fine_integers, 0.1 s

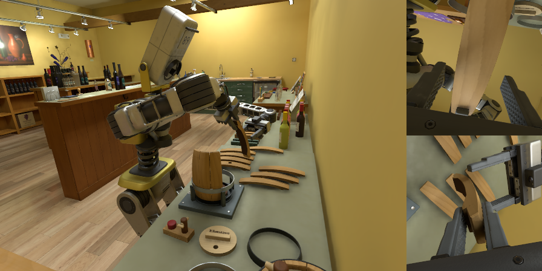R 331 135 289, 26 56 -79, 34 71 62, 21. L 360 193 225, -42 -87 -24, 90 -43 0, 70. Base. Camera 557 -791 554, -36 88 -31, 93 37 -5
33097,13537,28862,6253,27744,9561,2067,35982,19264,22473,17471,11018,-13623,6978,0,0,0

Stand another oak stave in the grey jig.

31350,12903,29635,5166,28822,8249,0,37319,21302,23523,17957,10896,-13090,6978,0,1,0
